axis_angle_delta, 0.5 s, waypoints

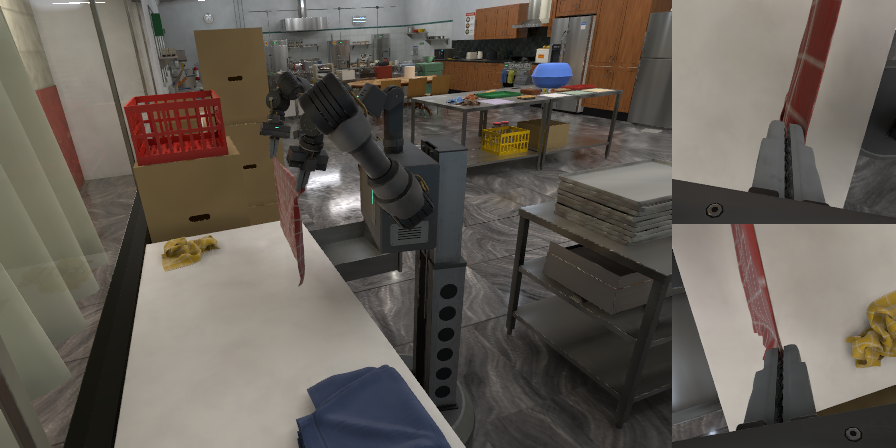R 444 -360 1206, 20 27 -94, 95 20 25, 2. L 354 74 1208, 29 -17 -94, -94 -20 -26, 3. Base. Camera 370 1286 1604, -9 -91 -40, -99 12 -5

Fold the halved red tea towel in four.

right position: 0.1 -0.1 0.0; rotation: -0.92 -0.36 -0.15 0.5; gripper: 0.0
left position: 0.0 0.2 -0.1; rotation: 0.92 0.30 0.24 0.5; gripper: 0.1
